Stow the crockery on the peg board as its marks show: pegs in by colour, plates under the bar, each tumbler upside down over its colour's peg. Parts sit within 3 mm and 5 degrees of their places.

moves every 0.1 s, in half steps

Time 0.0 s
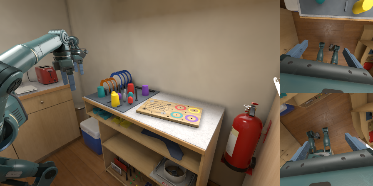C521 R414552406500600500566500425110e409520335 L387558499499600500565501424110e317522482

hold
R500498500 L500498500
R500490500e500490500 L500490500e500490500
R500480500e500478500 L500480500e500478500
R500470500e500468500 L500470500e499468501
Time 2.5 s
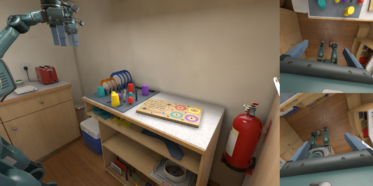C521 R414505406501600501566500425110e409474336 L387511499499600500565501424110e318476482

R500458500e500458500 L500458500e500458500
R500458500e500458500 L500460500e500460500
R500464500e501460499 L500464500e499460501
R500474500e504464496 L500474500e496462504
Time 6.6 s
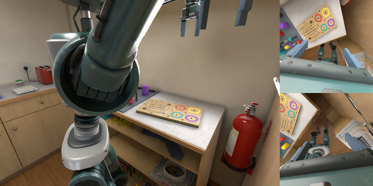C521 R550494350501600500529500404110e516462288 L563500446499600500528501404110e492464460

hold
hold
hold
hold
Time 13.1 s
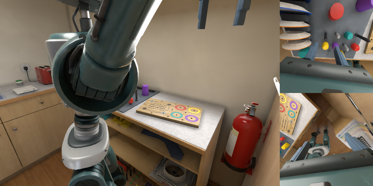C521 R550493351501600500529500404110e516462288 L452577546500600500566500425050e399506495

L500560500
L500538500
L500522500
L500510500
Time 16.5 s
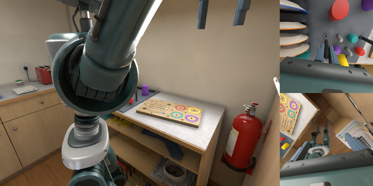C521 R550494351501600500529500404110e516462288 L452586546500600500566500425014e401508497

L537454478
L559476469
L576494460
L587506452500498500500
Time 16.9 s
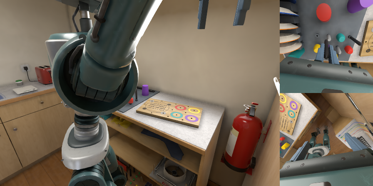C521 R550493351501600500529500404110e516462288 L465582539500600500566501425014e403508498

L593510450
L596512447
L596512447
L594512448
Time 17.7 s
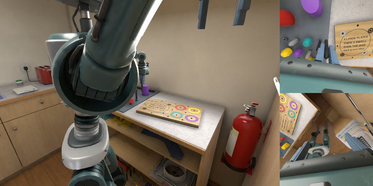C521 R550493351501600500529500404110e516462288 L502587518500600500566500425014e429521509

L594510448
L594512448e593530505
L594512448e595530498
L593510450e595526492
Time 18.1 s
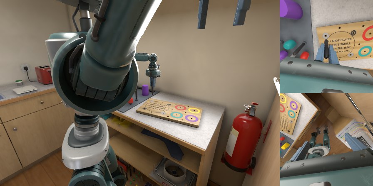C521 R550493351501600500529500404110e516462288 L525589505500600500567500425014e448528510

L592512448500498500500e594528485
L594510448
L590514449
L582518455
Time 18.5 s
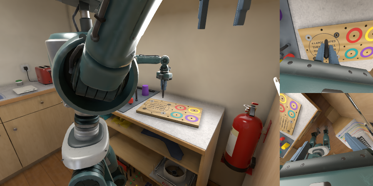C521 R550494351501600500529500404110e516462288 L544592495500600500567500426014e468534506

L567524463
L547528474
L527528485
L511522495
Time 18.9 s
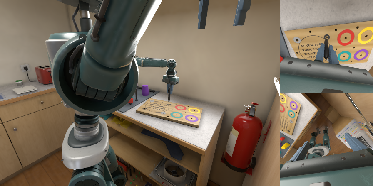C521 R550494351501600500529500404110e516462288 L553598490500600500567500426014e479538500

L501516499
hold
L500502500
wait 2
L501504501
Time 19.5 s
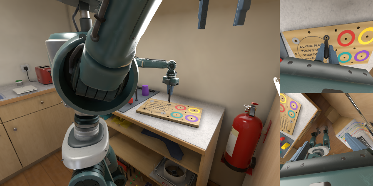C521 R550494351501600500529500404110e516462288 L553600490500600500567500426014e479539500

L504510504
L504512501
L503510500
L500506500
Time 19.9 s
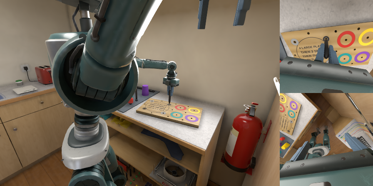C521 R550494351501600500529500404110e516462288 L554602490500600500567500426014e480539499

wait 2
L500500500
hold
L500504500
L500508500499498501500
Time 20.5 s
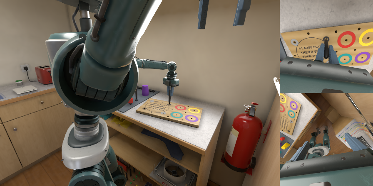C521 R550494351501600500529500404110e516462288 L554602490500600500567500426014e480540499

L500510500499492501500
L500510500500486500500
L500510500501482499500
L500510500500480500500
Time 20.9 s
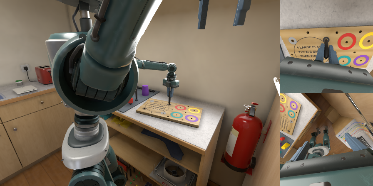C521 R550494351501600500529500404110e516462288 L554604490500600500572500431014e480541499

L500510500500480500500
L500510500500482500500
L500510500500482500500
L500510500500480500500
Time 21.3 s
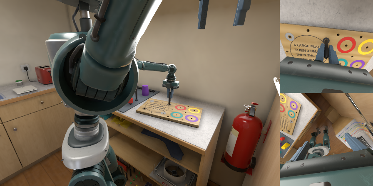C521 R550494351501600500529500404110e516462288 L554606490500600500582500443014e480542498

L500510500500480500500
L500508500500484500500
L500508500500490500500
hold
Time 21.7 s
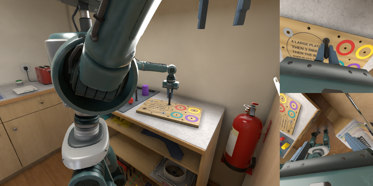C521 R550493350501600500529500404110e516462288 L554607490500600500588500453014e480543498

hold
L501502501
hold
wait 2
L500500500500500500500
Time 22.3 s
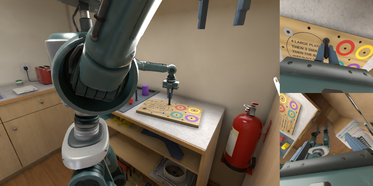C521 R550494351501600500529500404110e516462288 L554607490499600500589501454014e480543498

hold
hold
hold
L500500500500500500518
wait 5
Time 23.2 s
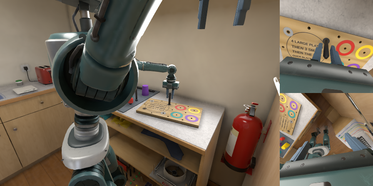C521 R550493351501600500529500404110e516462288 L554607490499600500589501454030e480543498

hold
L500496500
L500490500
L500470500
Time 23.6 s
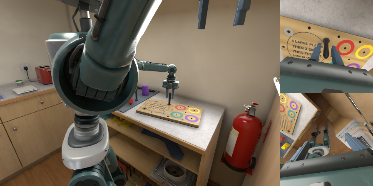C521 R550494351501600500529500404110e516462288 L554606490499600500589501454032e480542498

L500448500
L491434503
L480432508
L459446518
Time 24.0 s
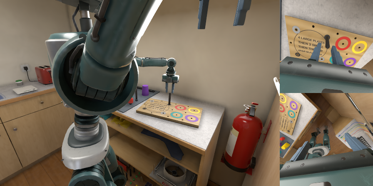C521 R550494351501600500529500404110e516462288 L552594491499600500589501454032e478538501

L436464526
L414482535499502499500
L402492539
L396498542
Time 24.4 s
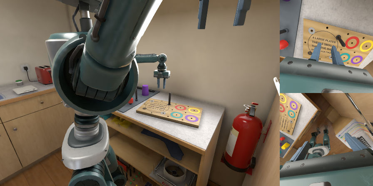C521 R550494351501600500529500404110e516462288 L535589498501600500588499453032e461534508

L395500540
L396500542
L393498542
L394500543500502500500
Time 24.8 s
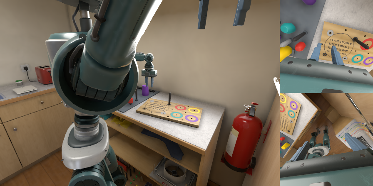C521 R550494351501600500529500404110e516462288 L513588506500600500588499453032e438526510

L396500542
L409504535
L426510530
L450514520
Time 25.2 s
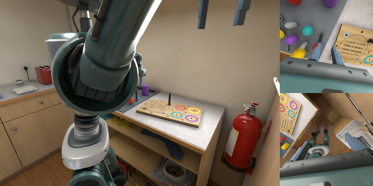C521 R550493351501600500529500404110e516462288 L493589514501600500588499452032e421516507

L471514511
L489508505
hold
hold
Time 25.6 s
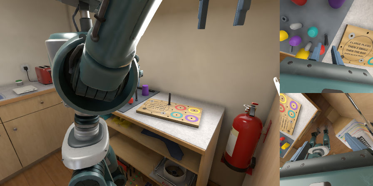C521 R550494351501600500529500404110e516462288 L489591516500600499588499452032e418514506

L500502500
L500508500
L500516500
L500530500
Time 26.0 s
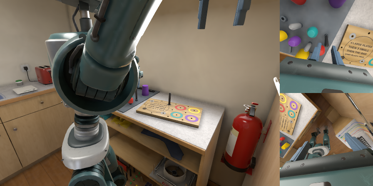C521 R550494351501600500529500404110e516462288 L489593516500600499588499452032e419514506

L501544499
L501552499
L500552500
L500540500
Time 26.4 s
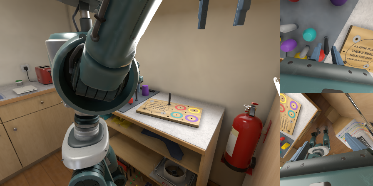C521 R550494351501600500529500404110e516462288 L489604516500600499588500452032e422517508

L500526500
L500512500
hold
L500500500
hold
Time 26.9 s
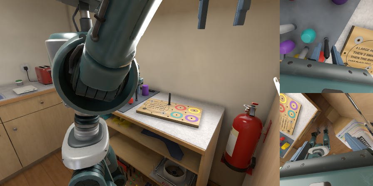C521 R550494351501600500529500404110e516462288 L489606515500600499588499452032e423518508

L500500500500500500468
L500500500
hold
hold
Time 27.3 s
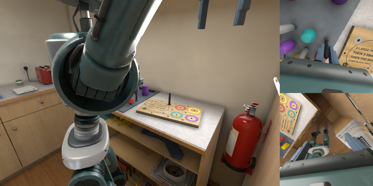C521 R550494351501600500529500404110e516462288 L489606516500600499588499452014e423518508

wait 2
L500498500
L500490500
L500478500
L500458497
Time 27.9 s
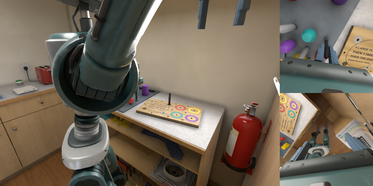C521 R550494351501600500529500404110e516462288 L489605516500600499588499452014e422517508

L503444492500502500500
L510446476500504500500
L518456455500506500500
L527476433501510501500
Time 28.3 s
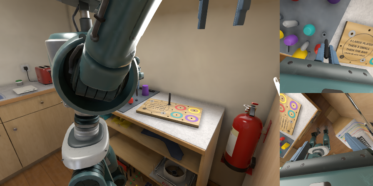C521 R550494351501600500529500404110e516462288 L491593511501600500586499450014e420515507

L534494414501512501500
L539506402500514500500
L539510399499514501500
L539514405499514501500
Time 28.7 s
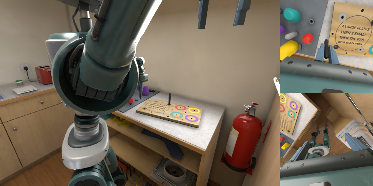C521 R550494351501600500529500404110e516462288 L498593494500600500582500443014e429522509

L534520414500512500500e563536508
L525526434499510499500e552528502
L518526455499508499500
L508528476
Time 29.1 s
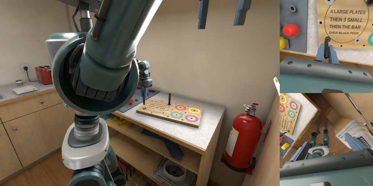C521 R550494351501600500529500404110e516462288 L505598477500600500577500436014e439529510

L504520493
L501512499
L500504500
hold
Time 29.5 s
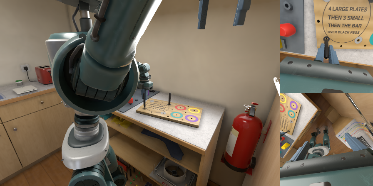C521 R550494351501600500529500404110e516462288 L505601475500600500576500435014e441531510

hold
L499502499
L500506497
L500510497500496500500
L499510499500488500500
